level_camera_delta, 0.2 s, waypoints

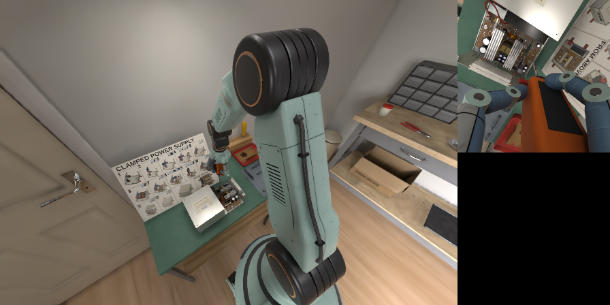R -42 594 446, -3 100 1, -56 -3 82, 34, tips 0 -15 144, 28 7 145, -21 21 145. Base. Camera 769, 0 73 68, 100 0 0

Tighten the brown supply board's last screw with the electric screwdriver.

R500499500500500500485t500525484i461481475m532479479
